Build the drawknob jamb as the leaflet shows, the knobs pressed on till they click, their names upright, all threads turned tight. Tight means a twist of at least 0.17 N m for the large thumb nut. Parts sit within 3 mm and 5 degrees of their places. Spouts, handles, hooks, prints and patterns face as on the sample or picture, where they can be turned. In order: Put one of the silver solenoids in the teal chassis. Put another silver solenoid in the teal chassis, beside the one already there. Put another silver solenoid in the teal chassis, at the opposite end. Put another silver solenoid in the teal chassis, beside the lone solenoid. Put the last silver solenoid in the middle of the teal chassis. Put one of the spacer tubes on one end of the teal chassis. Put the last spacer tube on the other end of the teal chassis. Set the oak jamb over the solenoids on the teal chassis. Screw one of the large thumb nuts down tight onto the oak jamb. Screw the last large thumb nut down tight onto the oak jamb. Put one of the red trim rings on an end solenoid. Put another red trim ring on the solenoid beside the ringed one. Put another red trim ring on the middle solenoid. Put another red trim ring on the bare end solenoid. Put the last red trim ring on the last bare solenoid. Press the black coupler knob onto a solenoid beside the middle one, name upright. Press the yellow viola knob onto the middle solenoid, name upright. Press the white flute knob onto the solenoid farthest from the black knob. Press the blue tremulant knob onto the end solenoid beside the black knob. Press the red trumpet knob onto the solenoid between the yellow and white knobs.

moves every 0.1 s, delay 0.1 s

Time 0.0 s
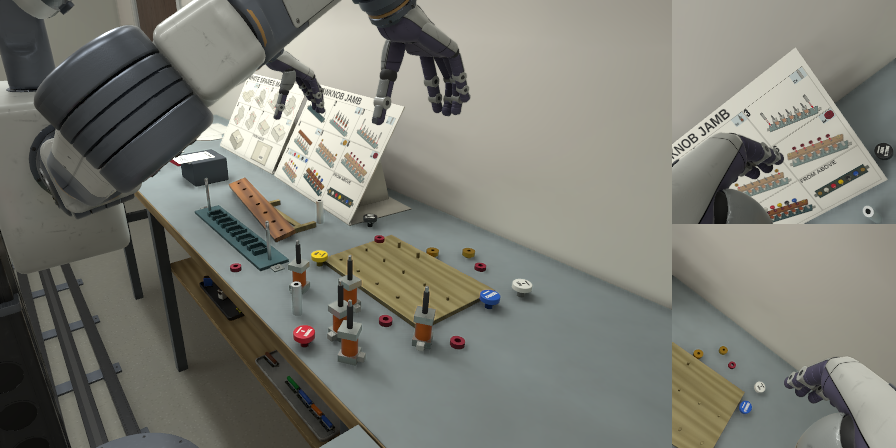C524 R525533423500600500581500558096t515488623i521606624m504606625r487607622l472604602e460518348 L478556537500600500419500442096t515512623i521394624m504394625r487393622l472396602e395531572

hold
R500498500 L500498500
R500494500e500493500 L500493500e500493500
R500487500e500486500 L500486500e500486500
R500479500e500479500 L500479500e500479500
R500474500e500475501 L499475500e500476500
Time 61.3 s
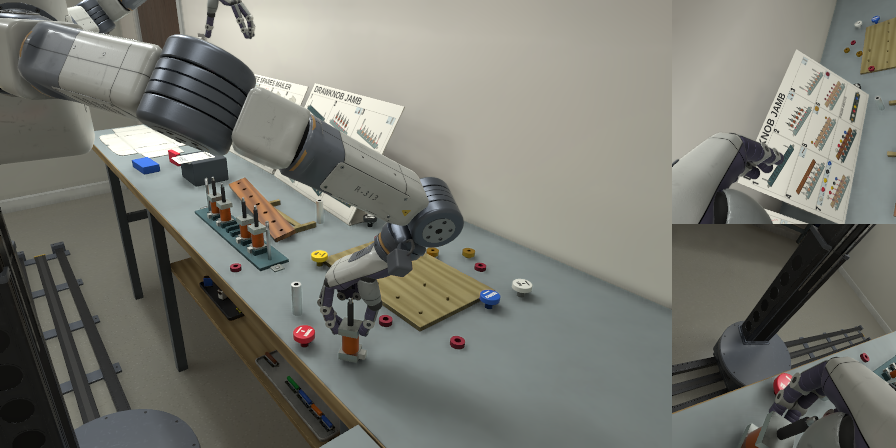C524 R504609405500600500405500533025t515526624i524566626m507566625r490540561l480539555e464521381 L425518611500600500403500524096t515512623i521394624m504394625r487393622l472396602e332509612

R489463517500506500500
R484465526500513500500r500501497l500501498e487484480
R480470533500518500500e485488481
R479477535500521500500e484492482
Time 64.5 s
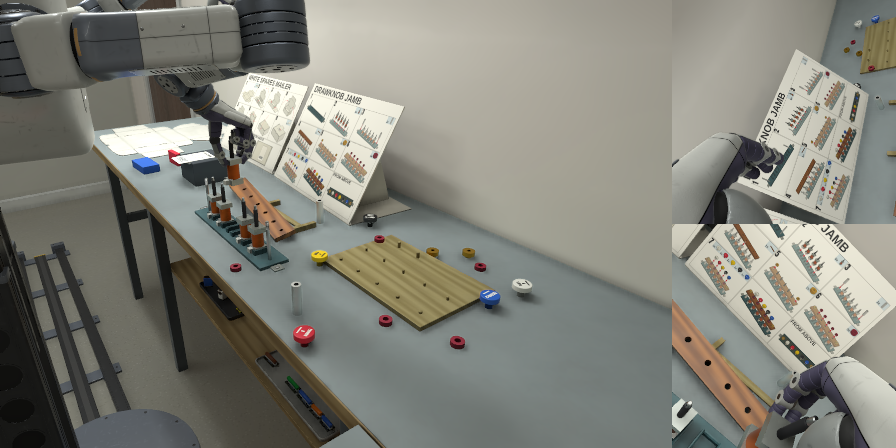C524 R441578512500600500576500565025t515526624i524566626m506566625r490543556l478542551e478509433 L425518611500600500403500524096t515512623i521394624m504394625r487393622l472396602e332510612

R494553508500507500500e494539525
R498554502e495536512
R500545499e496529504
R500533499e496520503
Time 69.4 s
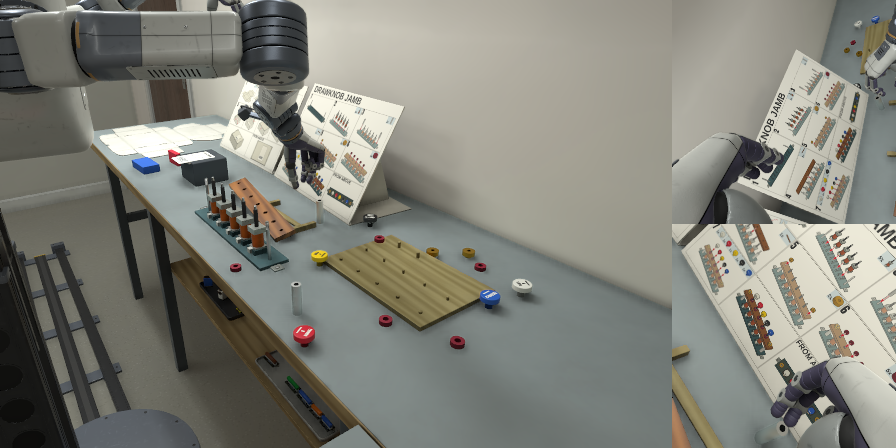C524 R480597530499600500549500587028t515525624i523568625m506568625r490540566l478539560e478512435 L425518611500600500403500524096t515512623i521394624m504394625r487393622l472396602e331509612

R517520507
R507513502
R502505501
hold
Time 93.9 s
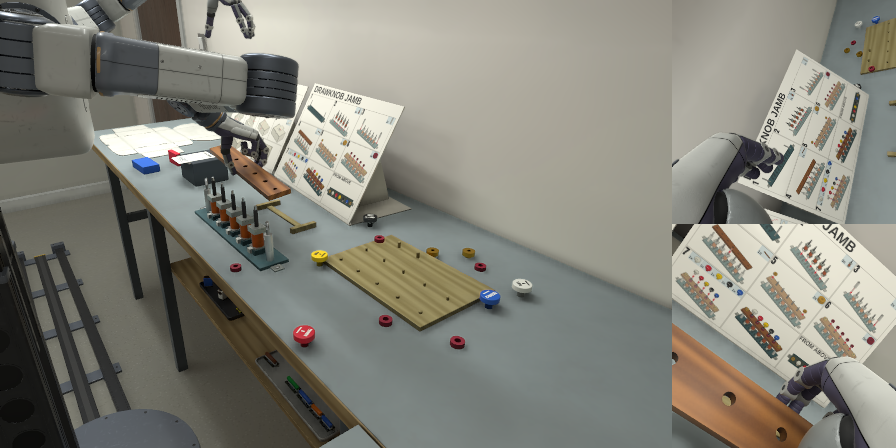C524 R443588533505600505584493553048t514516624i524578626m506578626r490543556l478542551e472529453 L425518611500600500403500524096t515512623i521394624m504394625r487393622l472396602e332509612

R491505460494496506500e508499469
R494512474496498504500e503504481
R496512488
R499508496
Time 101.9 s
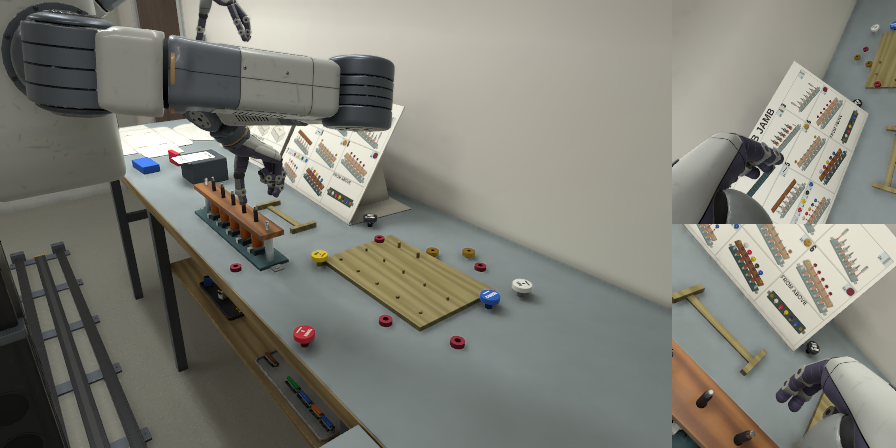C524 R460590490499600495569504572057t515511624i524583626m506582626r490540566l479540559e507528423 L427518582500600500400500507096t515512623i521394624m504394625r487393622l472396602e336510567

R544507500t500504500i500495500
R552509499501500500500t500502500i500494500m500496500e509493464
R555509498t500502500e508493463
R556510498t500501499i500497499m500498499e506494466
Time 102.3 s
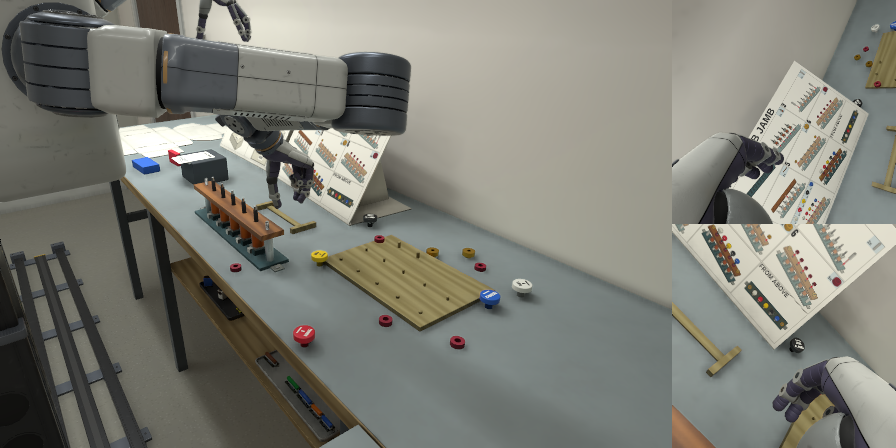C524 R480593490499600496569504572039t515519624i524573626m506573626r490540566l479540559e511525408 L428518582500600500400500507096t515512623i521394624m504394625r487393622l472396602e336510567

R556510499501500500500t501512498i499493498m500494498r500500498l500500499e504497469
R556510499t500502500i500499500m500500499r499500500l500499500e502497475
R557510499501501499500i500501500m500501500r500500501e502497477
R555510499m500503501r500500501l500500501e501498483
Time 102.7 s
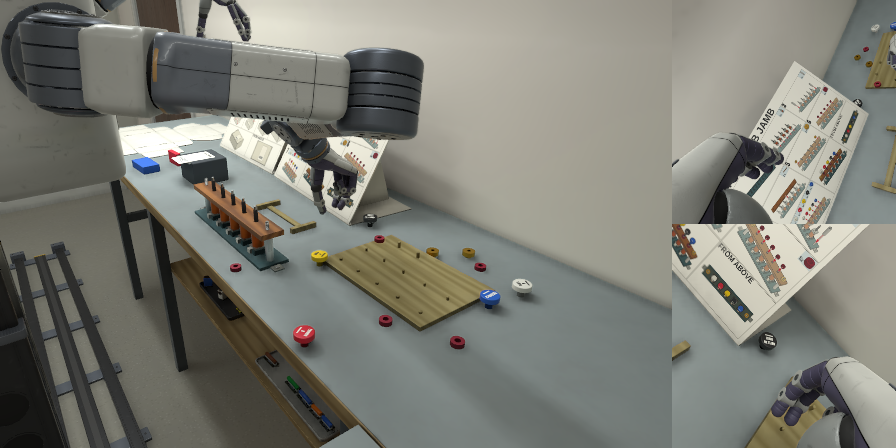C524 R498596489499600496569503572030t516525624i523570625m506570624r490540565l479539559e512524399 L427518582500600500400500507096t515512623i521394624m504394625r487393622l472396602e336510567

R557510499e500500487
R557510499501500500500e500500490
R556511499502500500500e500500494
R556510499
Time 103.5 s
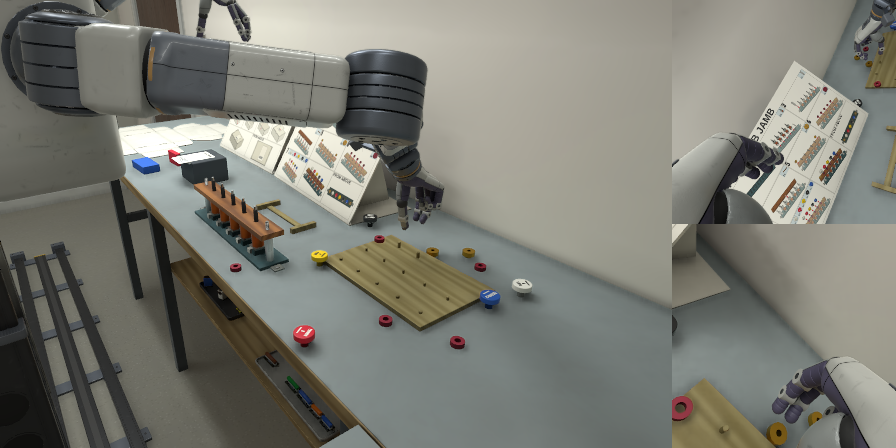C524 R542604488499600498570502572035t515522624i524572625m506572625r490540566l479539560e512524394 L427518582500600500400500507096t515512623i521394624m504394625r487393622l472396602e335510567

R555512500e498507520
R552514499
R548515499501500499500
R537518499
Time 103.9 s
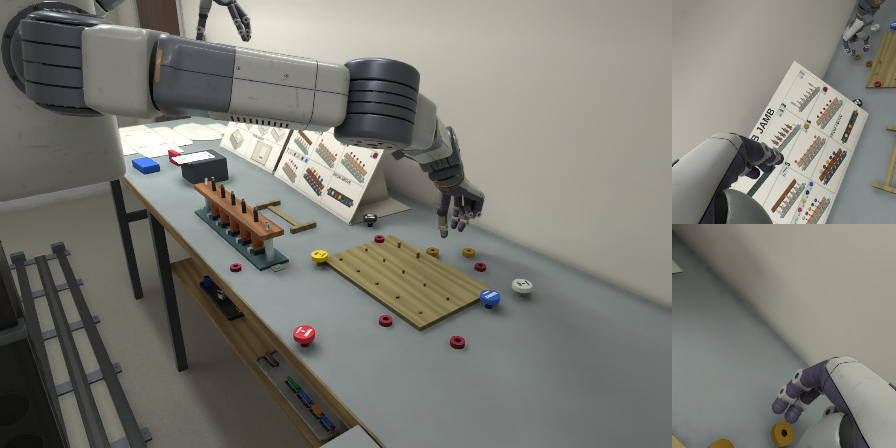C524 R563609488499600499570501571035t515522624i524572625m506572625r490540566l479539560e511527402 L427518582500600500400500507096t515512623i521394624m504394625r487393622l472396602e335509567

R524519500
R511514500
hold
R501500500
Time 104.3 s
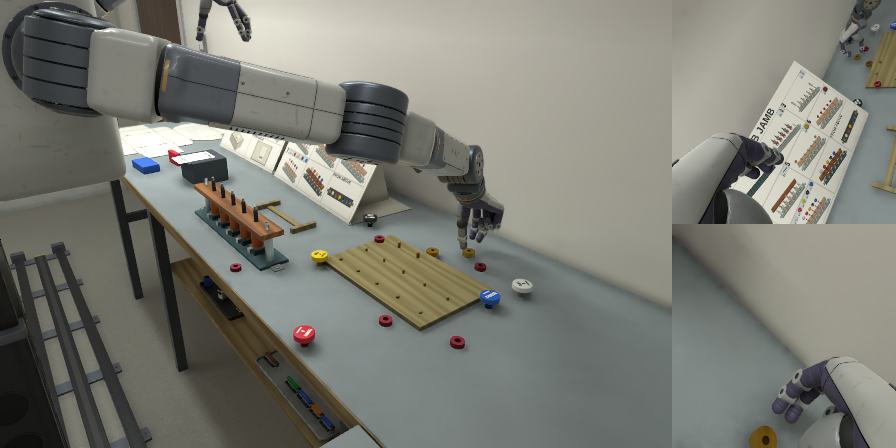C524 R571615487500600500570500571035t515522624i524572625m506572625r490540566l479539560e509535409 L428518582500600500400500507096t515512623i521394624m504394625r487393622l472396602e335510567

R500499500500500500500
hold
hold
R500508500
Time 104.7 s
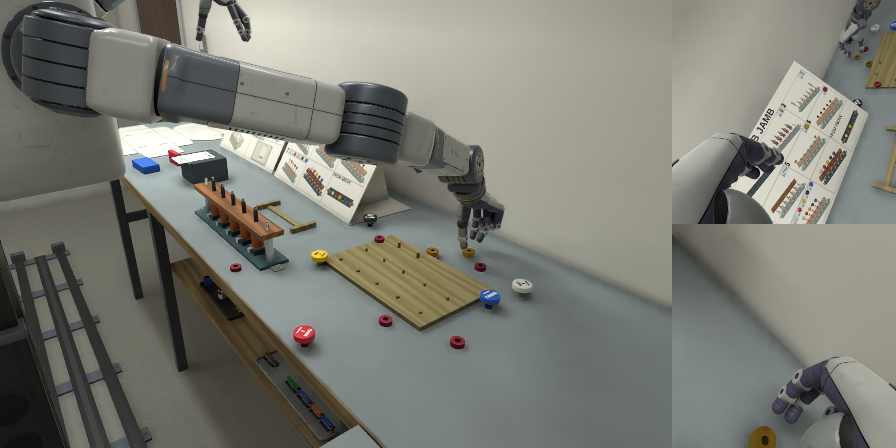C524 R571615487500600500570500571035t515522624i524572625m506572625r490540566l479539560e509535409 L427518582500600500400500507096t515512623i521394624m504394625r487393622l472396602e335510567

R500516499
R499520499
R500516500
R500509501
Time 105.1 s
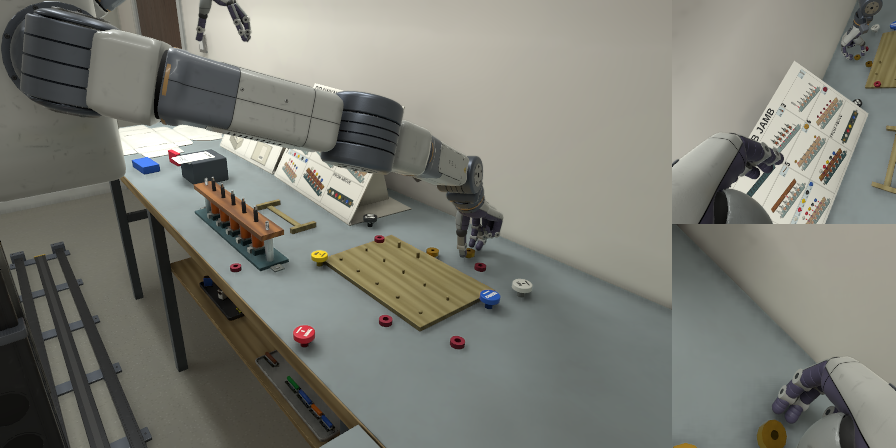C524 R571621487500600500570500571035t515522624i524572625m506572625r490540566l479539560e507539412 L427518582500600500400500507096t515512623i521394624m504394625r487393622l472396602e335510567

R500504500
hold
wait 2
Rt500505500i500495500m500494500
R500500500500499500500i500490500m500490500
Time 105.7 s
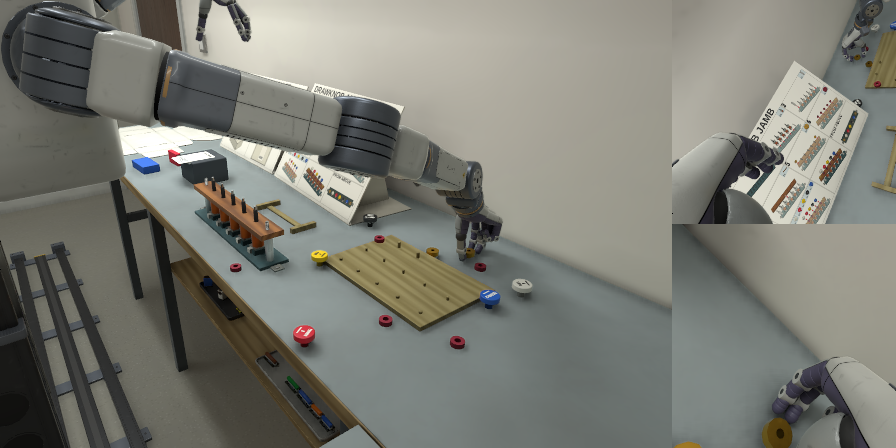C524 R571622487500600500570500571035t515522624i524572625m506572625r490540566l479539560e507540412 L427518582500600500400500507096t515512623i521394624m504394625r487393622l472396602e335510567

Rt500505500m500495500
R500500500500500500500t500504500i500496500m500495500
Rt499500500i500501500m500499500
Rt500505499i500498500m500497499r500500499l500500499
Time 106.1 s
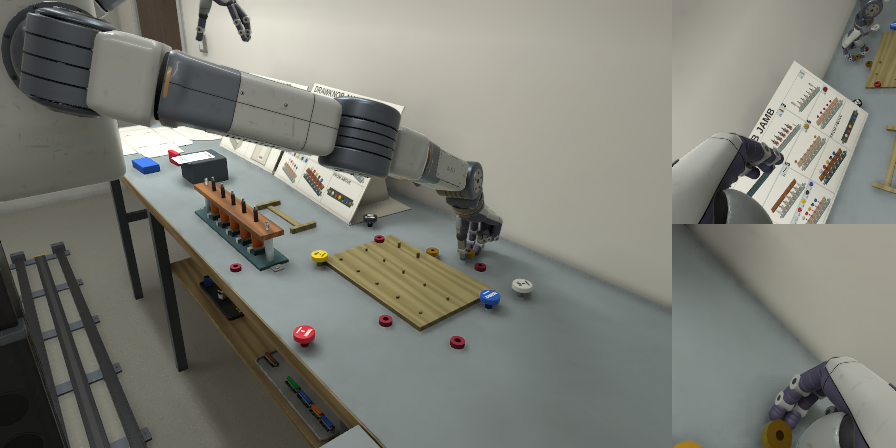C524 R571622487500600500570500572023t515526625i524564625m506565625r490540566l479539560e507540412 L427518582500600500400500507096t515512623i521394624m504394625r487393622l472396602e335510567

Rt501509498i499496499m500496498r500500497l501500497
Rt501507498
Rt501509498i499495499m500495499r500500497
Rt501510498r500500497l501500497
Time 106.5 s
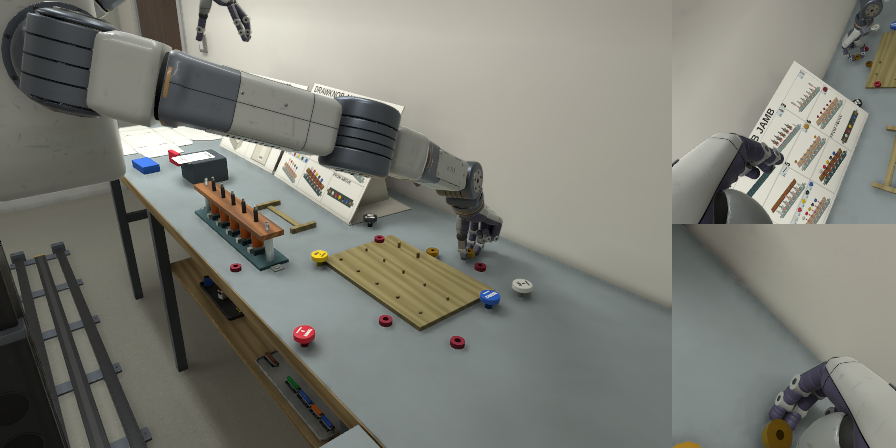C524 R571622487500600500570500571021t515528624i523564625m506563625r490540564l479539557e507540412 L427518582500600500400500507096t515512623i521394624m504394625r487393622l472396602e335510567

Rt501512497i499494498m500494498
R500496500r500500497
R500490500r500500497l500500498
R493484500500499500500l500500498
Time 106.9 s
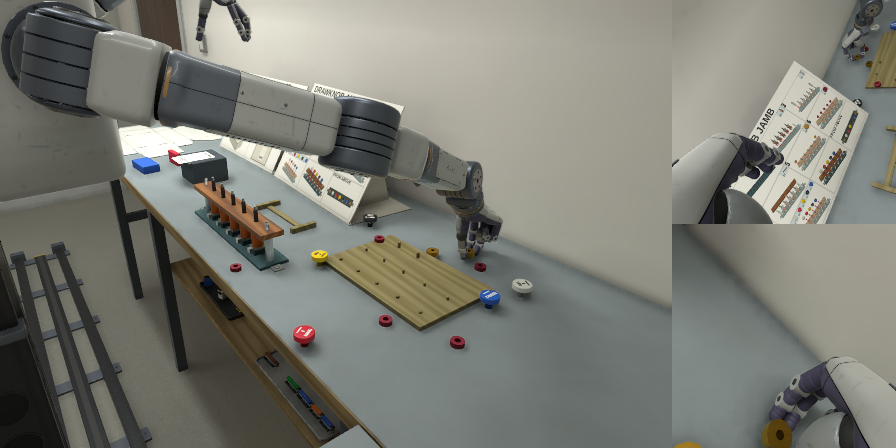C524 R571622487500600500570500572020t515528624i523563625m507563625r490540561l479539555e507540412 L427518582500600500400500507096t515512623i521394624m504394625r487393622l472396602e335510567

R478482499e510476477
R463482497500497500500r500501498l500501498e511472469
R451482496500496500500t501512497m499494498e509473466
R445483496500495501500t501514496i499493498m499493497e506480468
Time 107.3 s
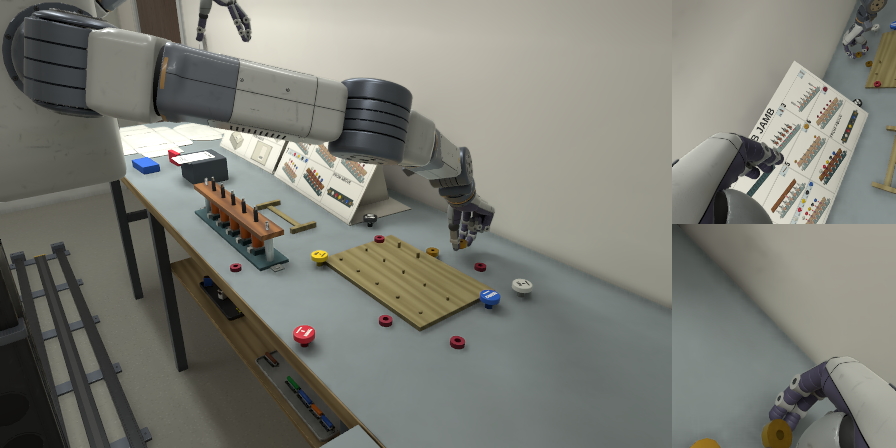C524 R564615487500600500569500573020t515528624i523563625m507563625r491540558l479540553e510532404 L428518582500600500400500507096t515512623i521394624m504394625r487393622l472396602e336510567

R442485496500495501500t501516496i499492498m499492497r499501499l500501499e504486473
R441486497500494501500t501517495
R441486497500494501500r499501499
R442486497500494501500t501516495r500502499l500501500
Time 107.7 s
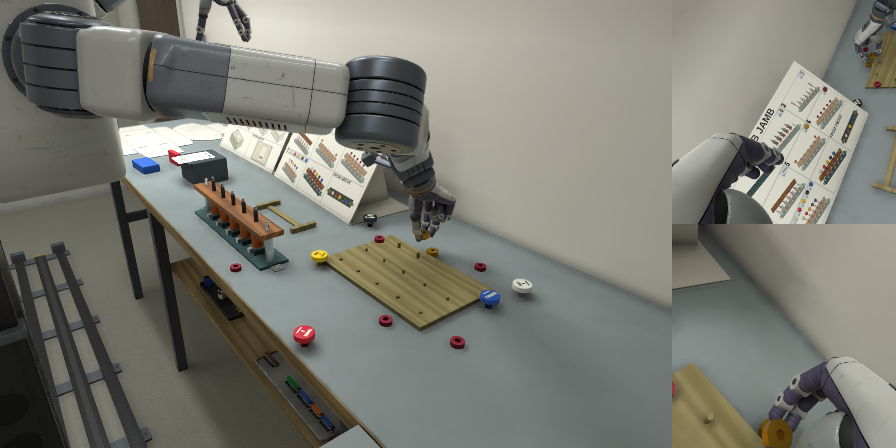C524 R540609486500600500563500578019t515529624i524563625m506563625r490541557l478541551e512526391 L427518582500600500400500507096t515512623i521394624m504394625r487393622l472396602e336510567

R442487497500494501500
R442487496500494500500e499498491
R442487496500495500500e500496494
R442487497500495501500
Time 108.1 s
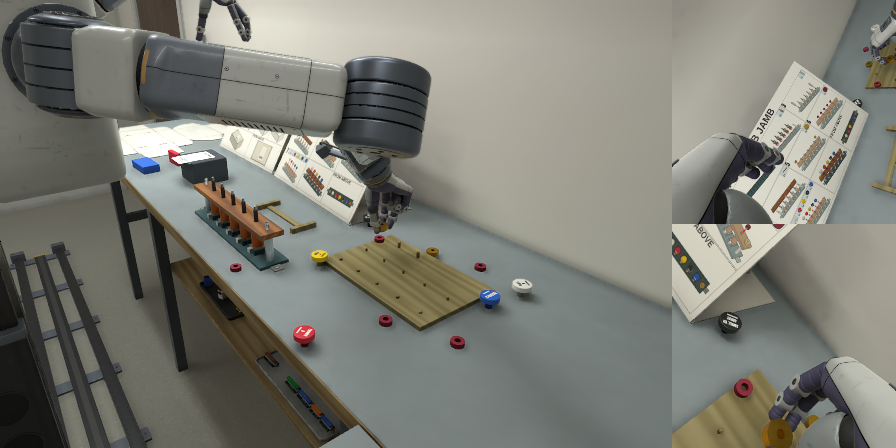C524 R520604485500600500557500582019t515529624i524563625m506563625r490543556l478542551e511525387 L427518582500600500400500507096t515512623i521394624m504394625r487393622l472396602e336510567

R442488497499494501500
R442486497499494501500
R441486497500494500500
R442488496500494500500e500503514
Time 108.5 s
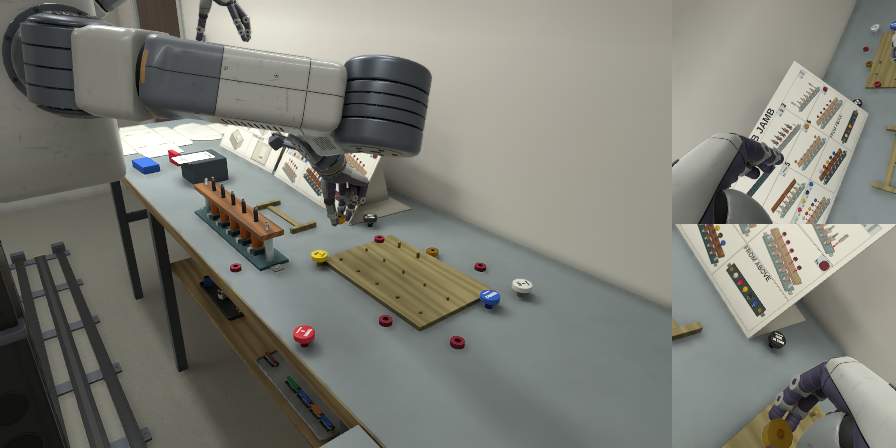C524 R498599484500600500551500586019t515529624i524563625m506563625r490543556l478542551e511525387 L427518582500600500400500507096t515512623i521394624m504394625r487393622l472396602e336510567

R441489496500494500500e501501519
R445490497499495501500
R449493497499496501500
R460499498500497500500
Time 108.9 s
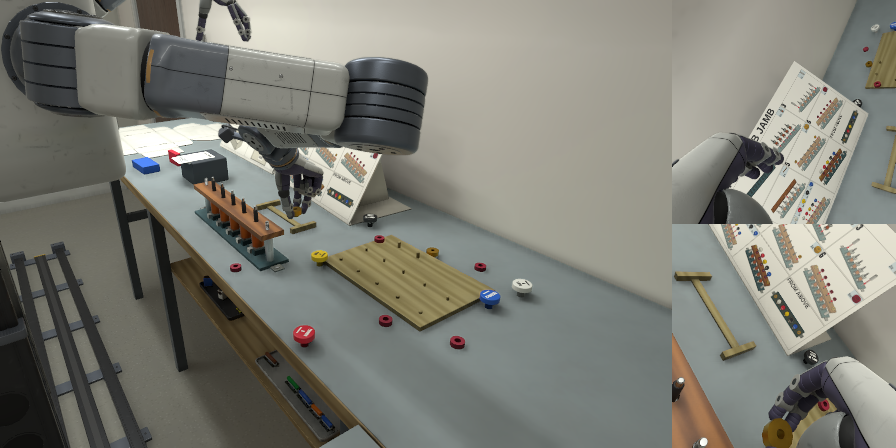C524 R473594482500600500544500590019t515529624i524563625m506563625r490543556l478542551e512527396 L427518582500600500400500507096t515512623i521394624m504394625r487393622l472396602e336510567

R473506498500498500500
R486509499
hold
Rt500510497i499494498m501494497
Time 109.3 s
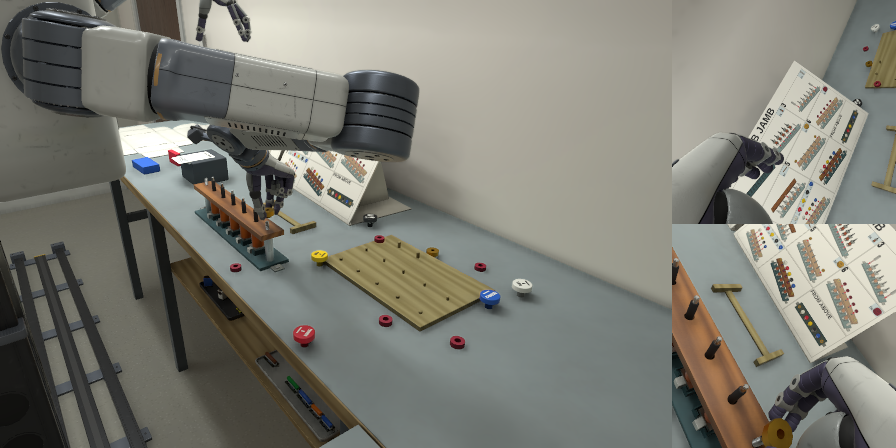C524 R463596482500600500542500591019t515529624i524563625m506563625r490543556l478542551e511531400 L427518582500600500400500507096t515512623i521394624m504394625r487393622l472396602e336510567

hold
Rm500494498
Rm500495498
R500502500501500500500
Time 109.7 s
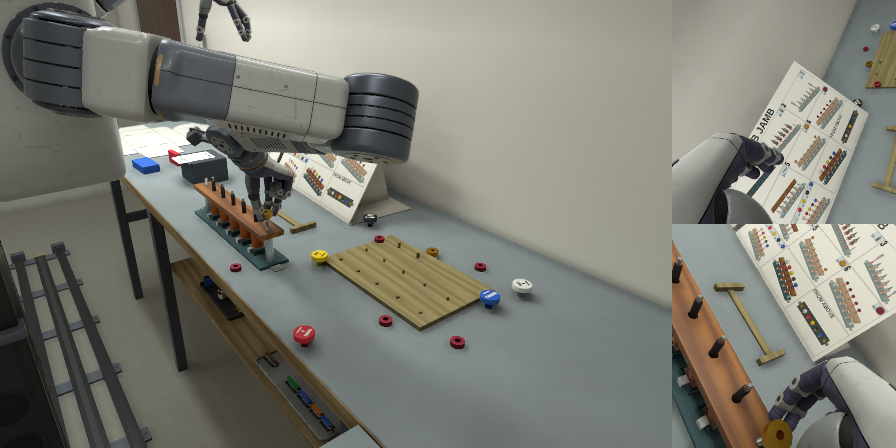C524 R463596482500600500542500591020t515528624i524563625m507562625r490543556l478542551e511531400 L427518582500600500400500507096t515512623i521394624m504394625r487393622l472396602e336510567

R500504500502500500500
R500505499502500500500
R501505500
R500505500
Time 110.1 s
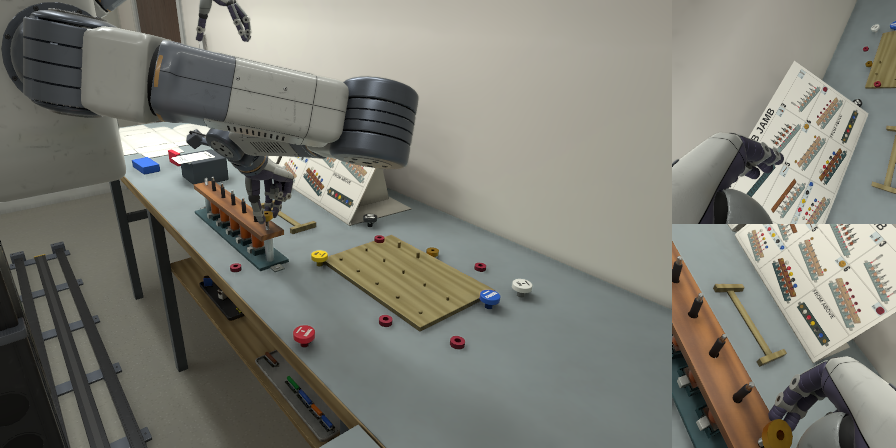C524 R463597482500600502542498591020t515528624i524563625m507563625r490543556l478542551e510533399 L427518582500600500400500507096t515512623i521394624m504394625r487393622l472396602e336510567

R500506500
R499506500
R500506500
R500505500
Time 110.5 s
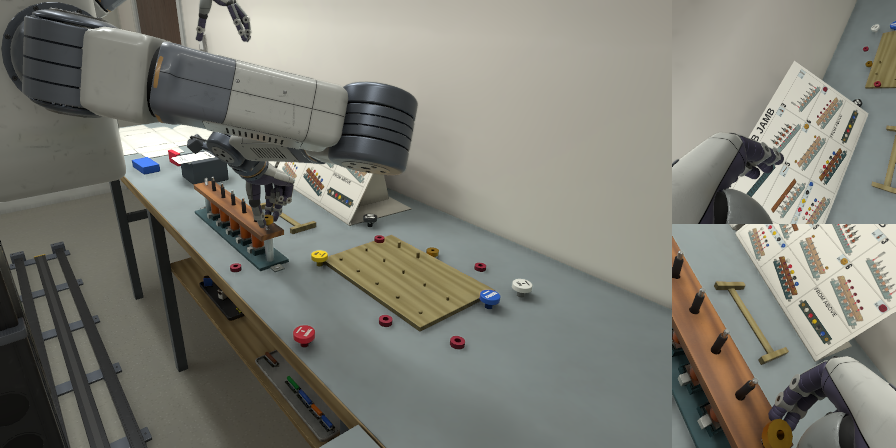C524 R463599482500600502542498591020t515528624i524563625m507563625r490543556l478542551e510534399 L427518582500600500400500507096t515512623i521394624m504394625r487393622l472396602e336510567

R500505500t502511497
hold
Rt502512497m499494498
Rt502514497i499493498m499493498
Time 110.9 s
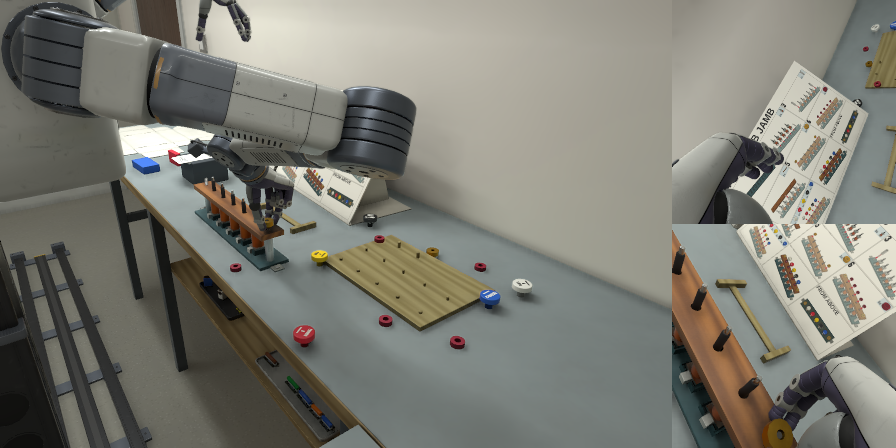C524 R463601482500600502542498591020t515528624i524563625m507563625r490543556l478542551e510535399 L427518582500600500400500507096t515512623i521394624m504394625r487393622l472396602e336510567

Rt502515496i499492498m499492497
Rt502516496
R499502505t501508498i499496499m500496499e499498509
R496502515498500500500t500499500i499500500m501500500
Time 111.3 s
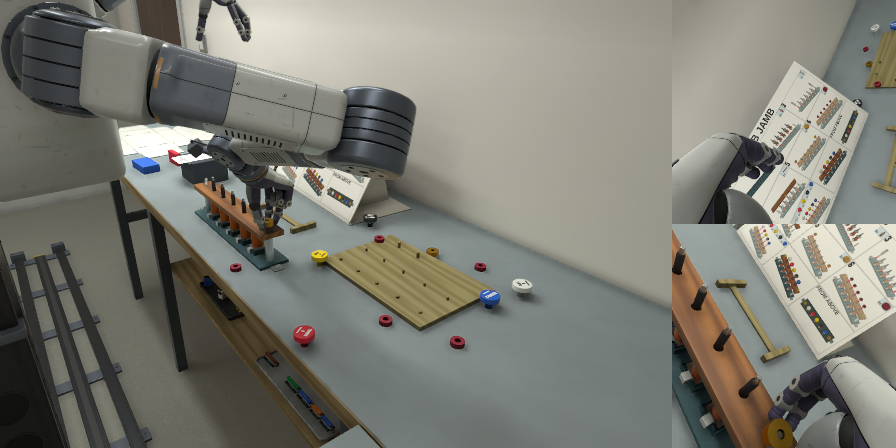C524 R463601482500600502542498591019t515529624i524563625m506562625r490543556l478542551e510535399 L427518582500600500400500507096t515512623i521394624m504394625r487393622l472396602e336510567

R496502524t500498500i500503500m500503500
R500501528t502499499i501507500m500506500
R510501524t500500499i501509500m500509500r500499502l500499501
R520500516t498501499m500507500r500497503l501498505
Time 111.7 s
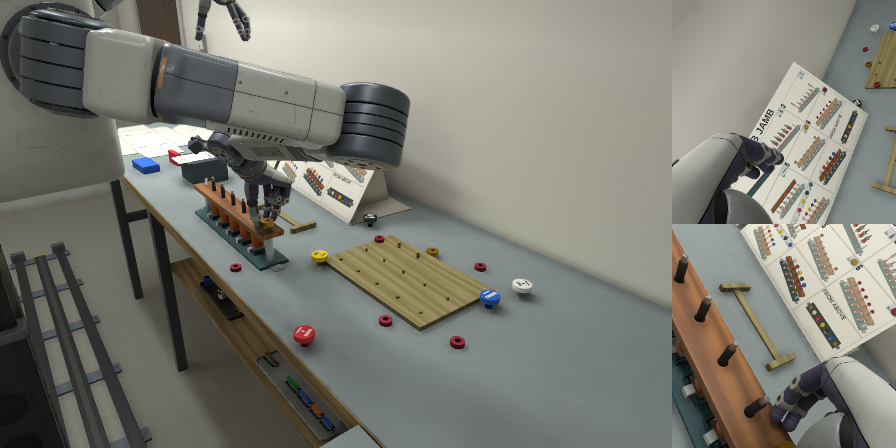C524 R462601488500600500542500591029t517520625i524565625m506565625r490543556l478542551e509535407 L427518581500600500400500507096t515512623i521394624m504394625r487393622l472396602e336510567

R523500502t497499500r500498506l500499503
R521500488r500499504l501499506
R511501479t494496500i499501500l500499504e504494478
R499502477t494491501r500501504
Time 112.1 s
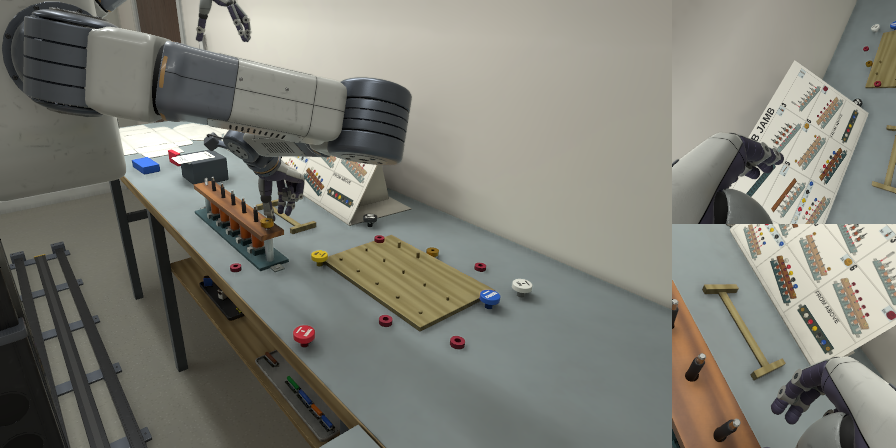C524 R469601491500600501542500591029t518528623i524571625m506571625r490540561l478540555e510533405 L427518582500600500400500507096t515512623i521394624m504394625r487393622l472396602e335510567

R488502482t498489502l500499502
R482500490t500491501r500500502
R481500499t502494501r500500502l501500501
R483500509t504497500r500499501
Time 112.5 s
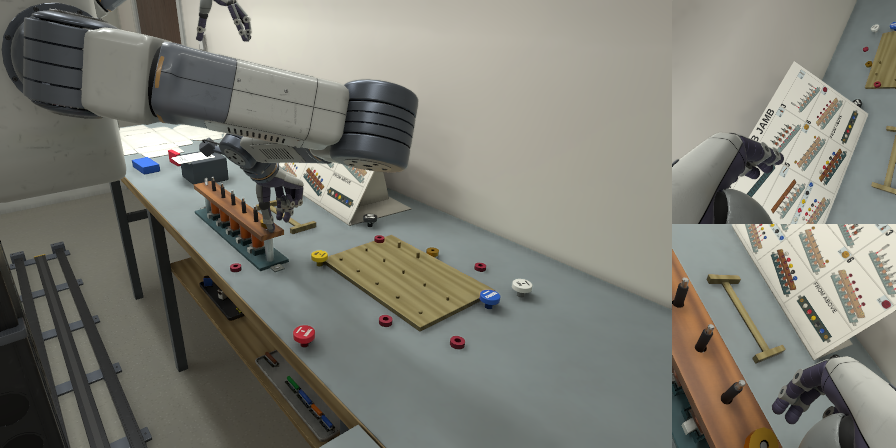C524 R467602484500600500542500591038t511518624i523572625m506572625r490541565l478539559e510534400 L428518581500600500400500507096t515512623i521394624m504394625r487393622l472396602e336510567

R491501516t504500500
R499500520t503504500
R508500518t502507500e499495512
R518500513t500509500
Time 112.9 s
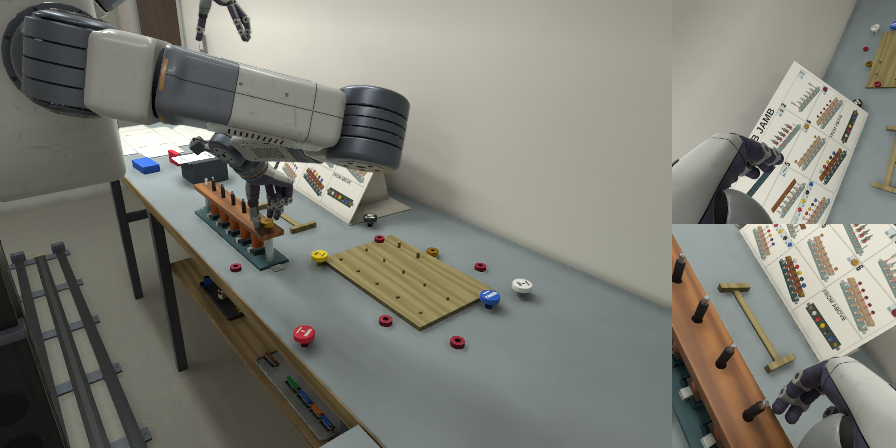C524 R462602490500600500542500591043t517513625i523572625m506572625r490540566l479539559e509535408 L427518582500600500400500507096t515512623i521394624m504394625r487393622l472396602e336510567

R523500503t498509499
R523501490t493507499
R514502479t491501500
R502502475t492496500
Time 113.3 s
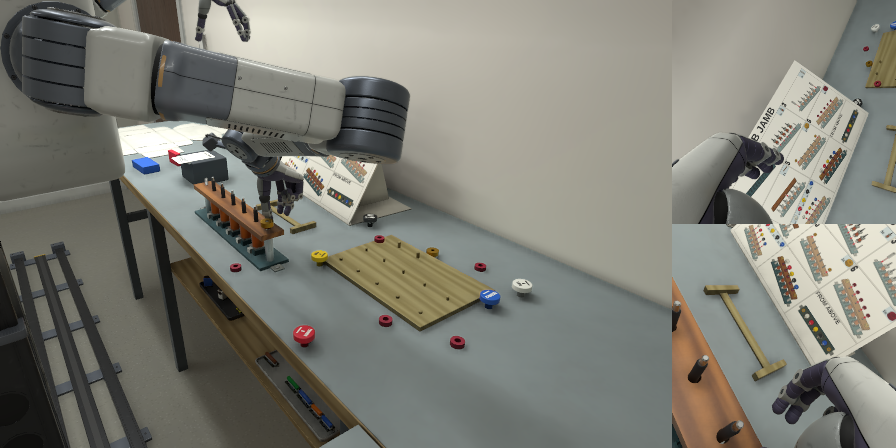C524 R468601492500600501542499591030t520527623i523572625m506572625r490540566l479539559e510533405 L427518582500600500400500507096t515512623i521394624m504394625r487393622l472396602e335510567

R489502480t495492501
R481501489t499492501e499503503
R480501499t502493501e498503513
R483500509t504495501e497504519
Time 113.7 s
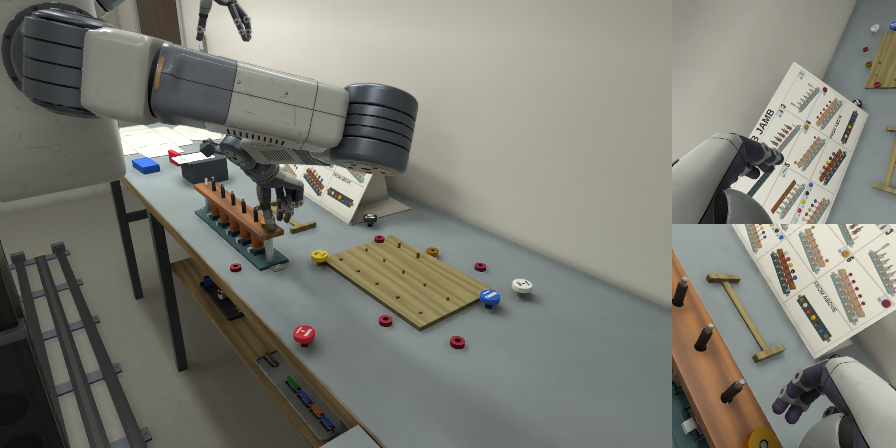C524 R467602484500600501542500591034t509523624i523572625m506572625r490540566l479539559e510534400 L428518581500600500400500507096t515512623i521394624m504394625r487393622l472396602e336510567

R490500516t506499501
R498500520t506502500
R509500519t505506500
R518500514t502508499
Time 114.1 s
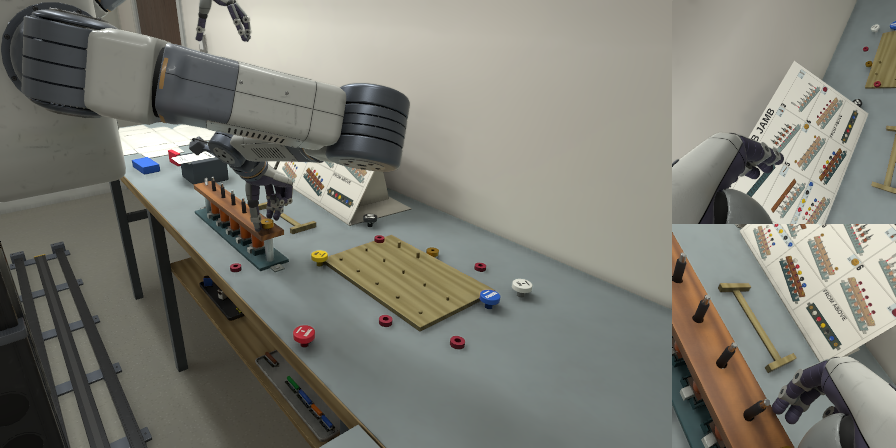C524 R462602489500600500542500591044t515513625i523572625m506572625r490540566l479539559e509535407 L427518582500600500400500507096t515512623i521394624m504394625r487393622l472396602e336510567

R523500503t499509499
R523501490t494507499
R515502479t491502500
R502502475t491496501
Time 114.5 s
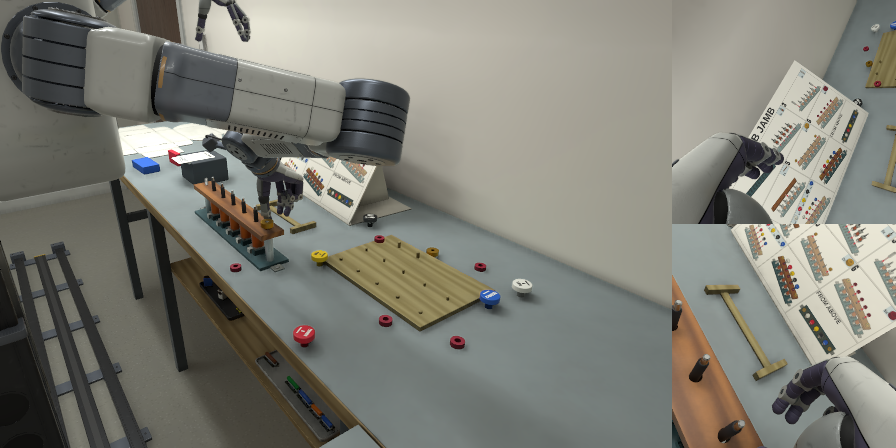C524 R468602492500600501542499591030t522527623i523572625m506572625r490540566l479539559e510534405 L427518582500600500400500507096t515512623i521394624m504394625r487393622l472396602e335510567

R489502479t494491501e500502491
R481501488t498490501e498504503
R480501499t501491501
R482500509t503494501
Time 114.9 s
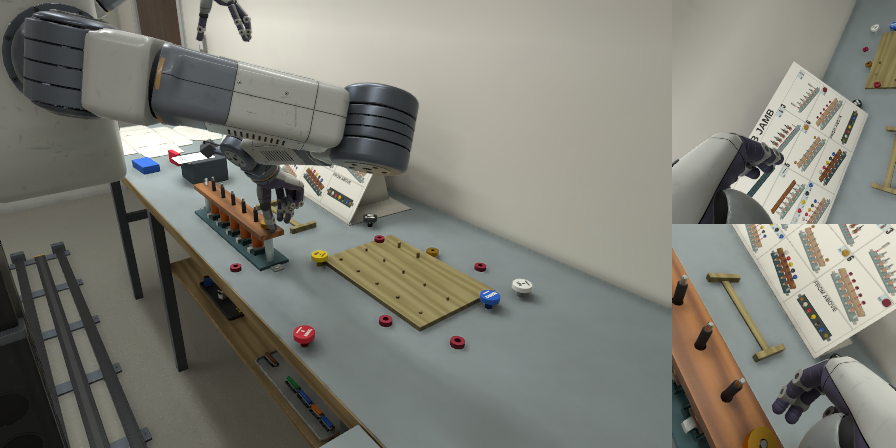C524 R466602484500600501542499591036t509521624i523572625m506572625r490540566l479539559e510535401 L428518581500600500400500507096t515512623i521394624m504394625r487393622l472396602e336510567

R485500513t505498501
R486500511t506504500i500501500
R489501502t504514499i500498500m500497500r500500499l500500499
R496501490t503519497i500494499m500494498r500500497l500500497
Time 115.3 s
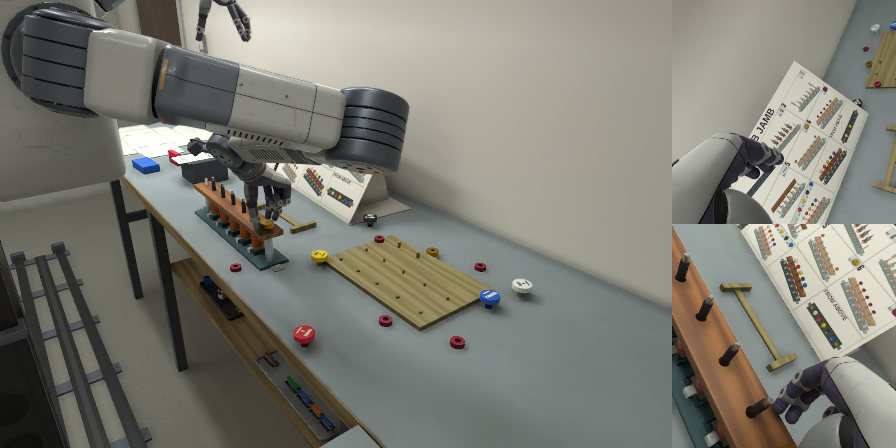C524 R461602488500600500542500591041t513516625i523572625m506572625r490540566l479539559e509537407 L427518582500600500400500507096t515512623i521394624m504394625r487393622l472396602e335510567

R505500483t502519496i499492499m500493498l501500497
R512499483t501511497m500496498r500500497e504492480
R513498489t499489502i501505501m500506502r500500502l500500502
Rt496484503r500500502l500500502
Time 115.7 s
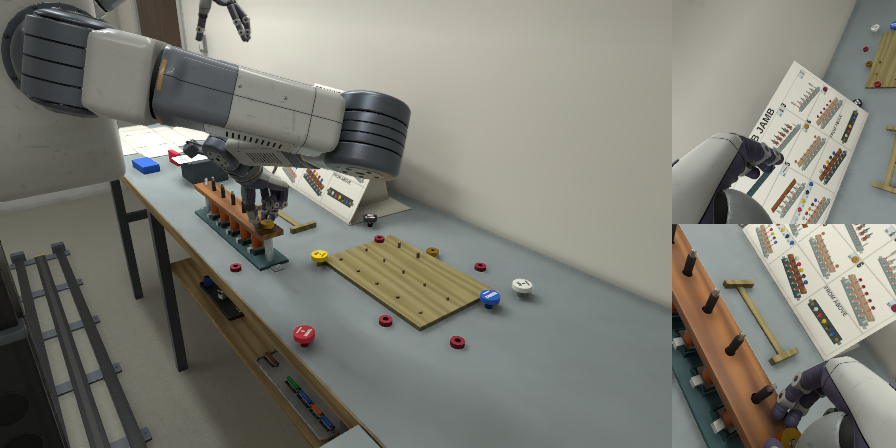C524 R461602483500600501542500591016t519534622i523565624m506567623r490540562l479539557e510536401 L427518582500600500400500507096t515512623i521394624m504394625r487393622l472396602e335510567

Rt495484502m500506502
R501500500t498493501m500502501r500500502l500500501
Rt499500500l500500501
R500500501t500503500m500499500
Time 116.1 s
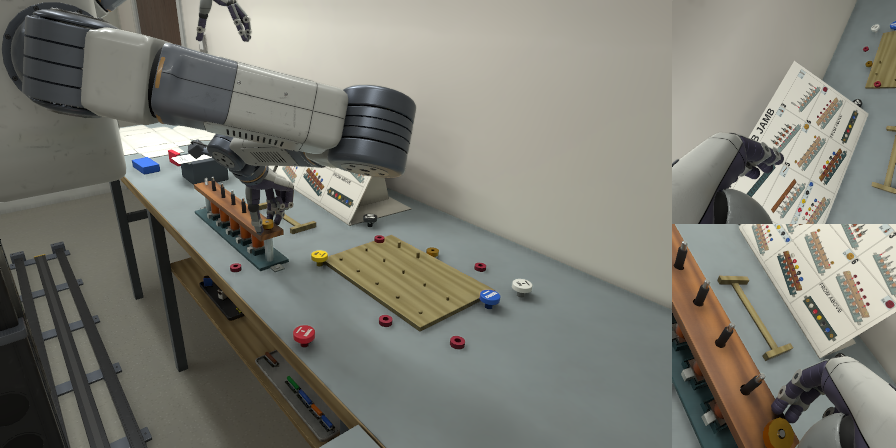C524 R463602482500600501542500591039t515518624i524572625m506573626r490540565l479539559e510535400 L428518582500600500400500507096t515512623i521394624m504394625r487393622l472396602e336510567

R498500510499501500500
R496501520t501502500
R498501525
R504501523
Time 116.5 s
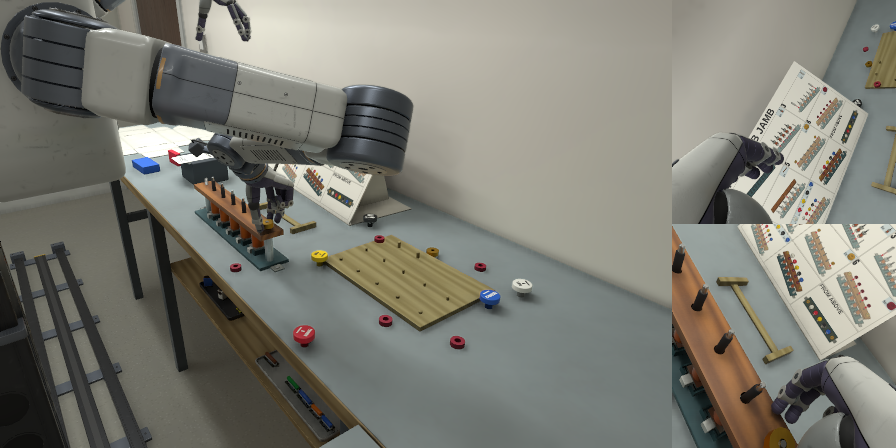C524 R462602486500600499543501590039t515518625i524572625m506572626r490540566l479539559e509536406 L427518581500600500400500507096t515512623i521394624m504394625r487393622l472396602e336510567

R514500518t499505499
R521500510t497506499
R523500496t496505499e505491484
R519500484t494503499e505491478
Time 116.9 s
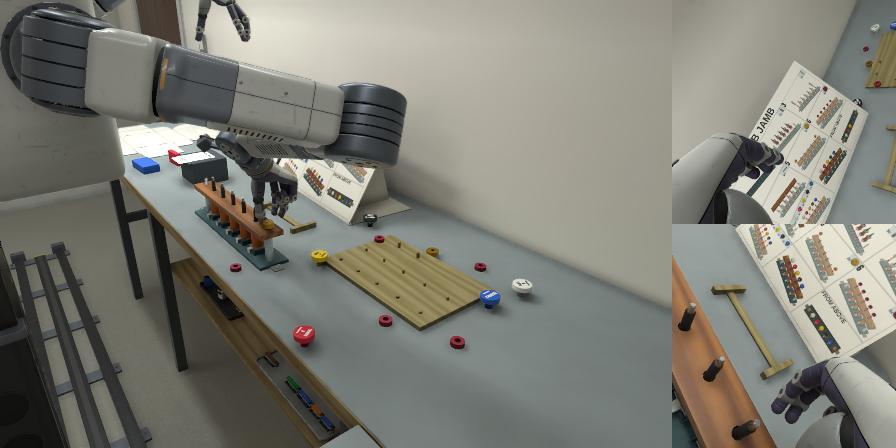C524 R465602492500600499543501590035t520522624i524572625m506572626r490540566l479539559e509535408 L427518582500600500400500507096t515512623i521394624m504394625r487393622l472396602e335510567

R507501478t494499500
R495502478t496495501
R485501484t498494501
R481501493t500493501
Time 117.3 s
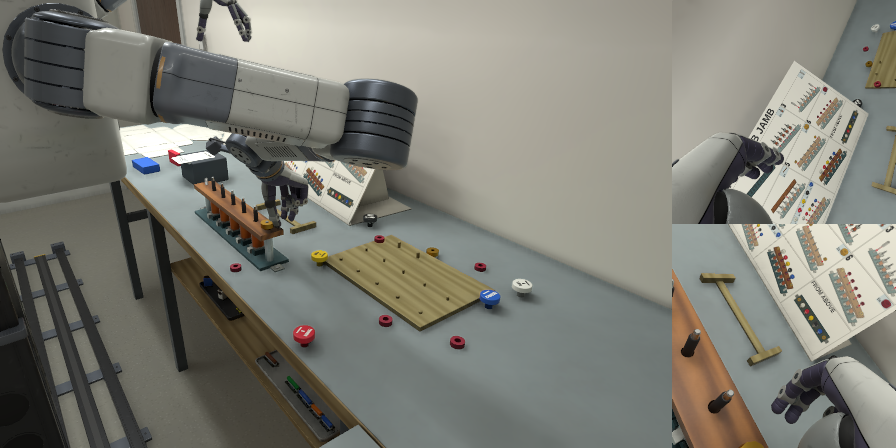C524 R470602486500600500543500590030t512527623i524572625m506572626r490540566l479539559e510533400 L428518582500600500400500507096t515512623i521394624m504394625r487393622l472396602e336510567

R482500504t503494501
R485500512t506497501
R492500518t507500501
R499500520t508505501e498499517
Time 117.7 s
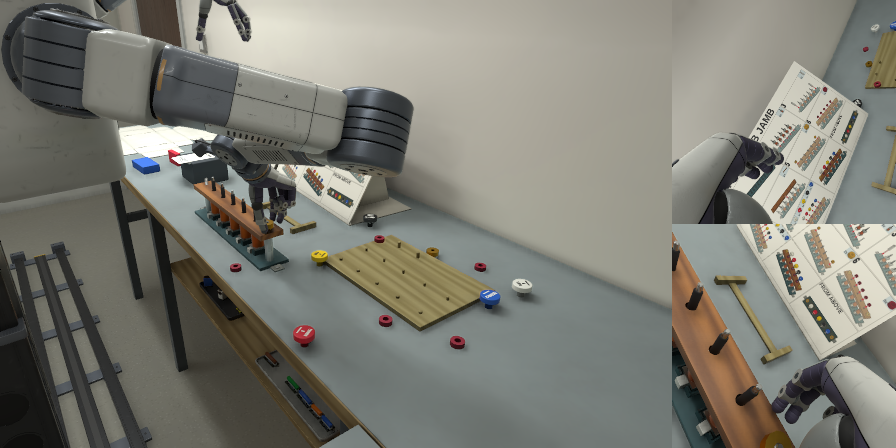C524 R463602485500600499543501590043t509515624i524573625m506572626r490540566l479539559e509536404 L428518582500600500400500507096t515512623i521394624m504394625r487393622l472396602e336510567

R510500519t505509500e500494510
R519501514t502511499e502492500
R523501501t499511499e504493487
R522501487t496508499e505493477
